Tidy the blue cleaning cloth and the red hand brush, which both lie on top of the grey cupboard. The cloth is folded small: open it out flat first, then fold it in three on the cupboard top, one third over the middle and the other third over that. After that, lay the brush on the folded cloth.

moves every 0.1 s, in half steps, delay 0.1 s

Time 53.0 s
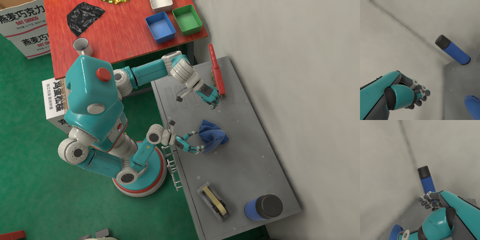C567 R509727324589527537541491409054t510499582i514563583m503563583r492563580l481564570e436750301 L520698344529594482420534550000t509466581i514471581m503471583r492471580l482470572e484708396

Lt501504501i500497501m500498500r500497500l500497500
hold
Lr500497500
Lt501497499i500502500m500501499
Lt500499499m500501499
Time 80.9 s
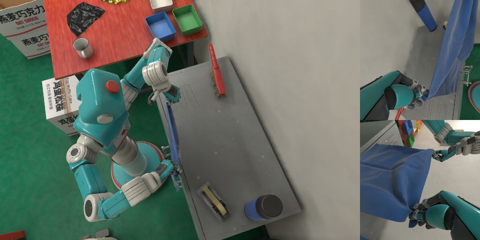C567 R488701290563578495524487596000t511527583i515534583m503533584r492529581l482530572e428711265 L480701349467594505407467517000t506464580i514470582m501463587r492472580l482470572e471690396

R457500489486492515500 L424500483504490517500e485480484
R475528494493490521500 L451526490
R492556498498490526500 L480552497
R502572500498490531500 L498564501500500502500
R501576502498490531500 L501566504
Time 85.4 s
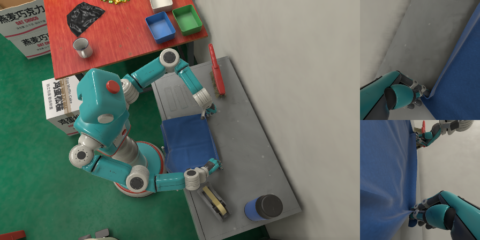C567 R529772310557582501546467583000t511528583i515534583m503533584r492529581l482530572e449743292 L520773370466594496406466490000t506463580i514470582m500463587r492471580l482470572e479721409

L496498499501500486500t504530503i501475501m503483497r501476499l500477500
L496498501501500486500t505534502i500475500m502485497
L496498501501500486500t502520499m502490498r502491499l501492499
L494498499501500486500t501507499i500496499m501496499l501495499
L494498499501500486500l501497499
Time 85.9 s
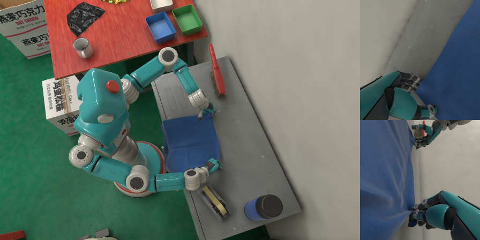C567 R529772310557582501546467583000t511528583i515534583m503532584r492529581l482530572e449743292 L520773370478598497403478490040t510494582i514444582m502445583r492445580l481445573e477722411

L496492499501504486500t500498500i500501501
L498482500500516485500
L498474500500524485500
L498472500499528487500
L499472498499530487500
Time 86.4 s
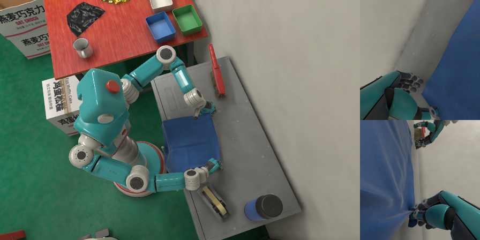C567 R529772310557582501546467583000t511528583i515534583m503532584r492529581l482530572e449743292 L520770370491600499400491500040t510494582i514444583m503444582r492444581l482442572e475723414

L500472498499528487500
L498476500501522490500
L498486500500512494500
hold
hold
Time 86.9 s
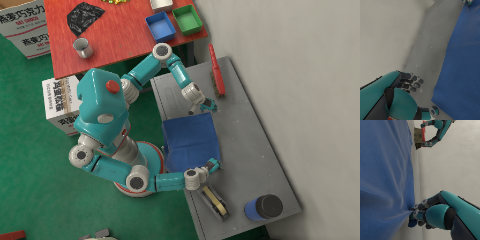C567 R529772310557582501546467583000t511528583i515534583m503532584r492529581l482530572e449743292 L521765370500600499402500521040t510494582i514444583m503444582r492444581l482442572e471724418

L496500499
L497500497500502500500t500505500i500496500m500495500r500495500l500496499
L496498484500512500500t500514499i500487499m500486500r500486500l500489496
L496498468500526500500
L498500460500534498500
L498500458499534498500t500503500r500497499
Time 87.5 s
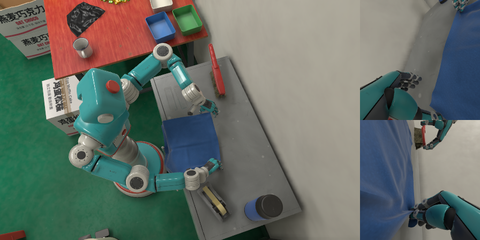C567 R529772310557582501546467583000t511528583i515534583m503532584r492529581l482530572e449743292 L521765366500600499405500530062t510505581i514433583m503433583r492433581l482433569e472723416

L498498458499534498500i500499500
L496498458500534498500
L496500458500534498500
L498500458498534500500
L498500460498534500500
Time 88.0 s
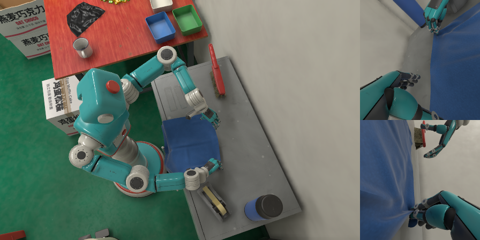C567 R529772310557582501546467583000t511528583i515534583m503532584r492529581l482530572e449743292 L521765355501600499419502558063t510508581i514430582m503430582r492430580l482432568e477722411

L498502460499534498500
L498512452499532498500
L498522442500530500500
L497530446500522500500
L496534458500514500500
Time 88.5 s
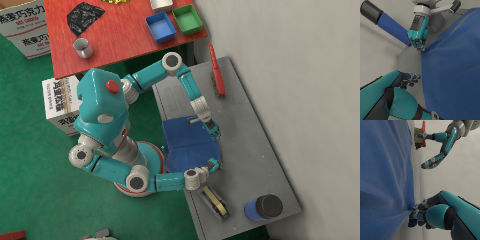C567 R529772310557582501546467583000t511528583i515534583m503532584r492529581l482530572e449743292 L521768343501600498440503580063t510508581i514430582m503430582r492430580l482432568e483721403

L495532478500508500500
L496528493
L496516499
L496506501
L496500501
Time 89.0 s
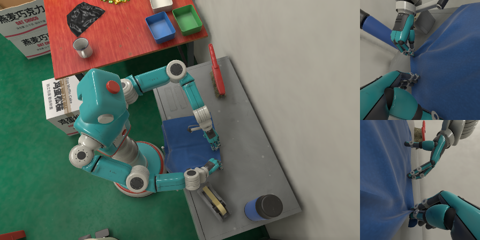C567 R529772310557582501546467583000t511528583i515534583m503532584r492529581l482530572e449743292 L521776337501600497446503584063t510508581i514430582m503430582r492430580l482432568e485724397

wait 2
Rt502523489i497486493m500494496r500501500l499501500
Rt500508497i499498499m499504499r498510502l497509502
Rt499488500i500513501m500518501r499520501l498522501
Rt499480499i499518500m501519500r499523500l500522500
Rt500477499i499518499m501514499r500514499
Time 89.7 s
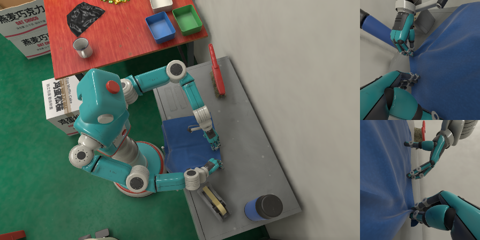C567 R529772310557582501546467583000t510528583i515536584m502535584r491534582l480535574e449743293 L521776337501600498446503584063t510508581i514430582m503430582r492430580l482432568e485724397

Rt500486499i499511498m500508498r501507499l502505499
Rt500495499i499504499r501504499l501503499
hold
hold
Lt499500500
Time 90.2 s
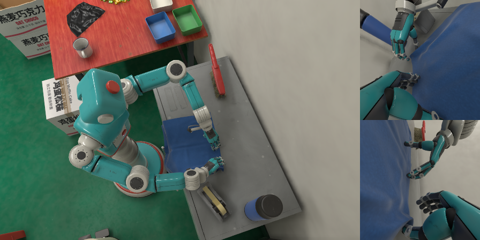C567 R529772310557582501546467583036t510508582i514554583m502554582r491554580l482555573e449743293 L521776337501600498446502584063t510508581i514430582m503430582r492430580l482432568e485724397

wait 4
Lt500499500
hold
R490486498
R483466496e491488469
R471450493501498502500e484480450
R455444489502494509500
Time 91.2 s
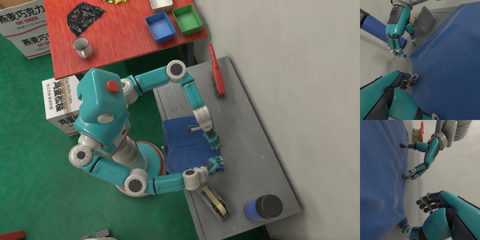C567 R528769309557582501546467583036t510508582i513554583m502554582r491555580l482555572e449742289 L521776337501600498446503584063t510508581i514430582m503430582r492430580l482432568e485724397

R445448488502488517500
R439460489502482523500 Lt500498500
R435470490505478528500
R435472490505476530500
R435474490504476532500 Lt501498501
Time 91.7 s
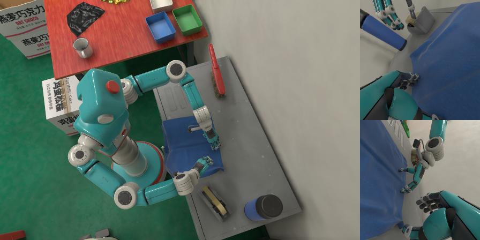C567 R513757306539591511539473588036t510508582i513554583m502554582r491555580l482555572e443736277 L521776337501600498446503584063t510507581i514430582m503430582r492430580l482432568e485724397

R435474490505476530500 Lt501498501
R435474490505476530500 Lt501497501
R435474490505476530500 Lt501497501
R446480493504480526500
R470490497 Lt501498500
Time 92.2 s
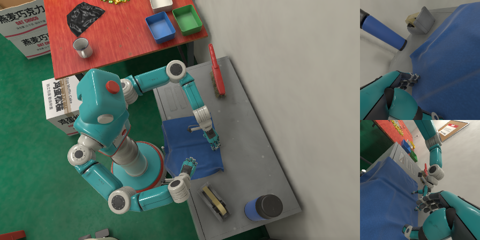C567 R497751304512597519527478594036t510508582i513554583m502554582r491555580l482555572e440732272 L521776337501600498446503584063t510506581i514430582m503430582r492430580l482432568e485724397

hold
hold
Lt500499500
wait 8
Lt499499500
hold
hold
L504500501
L517500504500496500500
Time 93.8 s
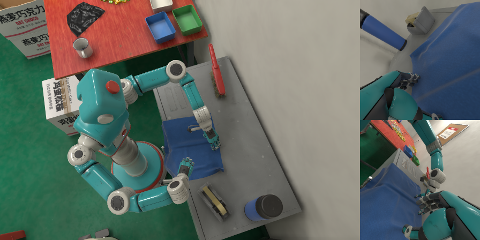C567 R494750304505598520524479595036t510508582i513554583m502554582r491555580l482555572e440732272 L522776337501600498446503584063t510505581i514430582m503430582r492430580l482432568e485724397

L529500509500494500500
L538500512500494498500
L544500513500492498500
L546502514500492500500
L546500514498492500500
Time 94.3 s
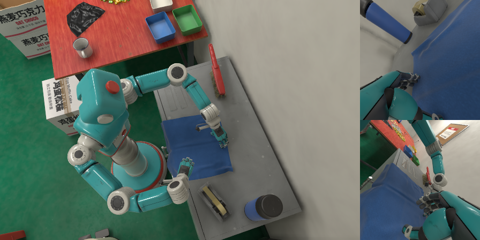C567 R494750304505598520524479595036t510508582i513554583m502554582r491555580l482555572e440732272 L532776340501600498441502580063t511505581i514430582m503430582r492430580l482432568e486726395

L546500514499492498500
L540500512500494498500
L532500510500494500500
L519500507
hold
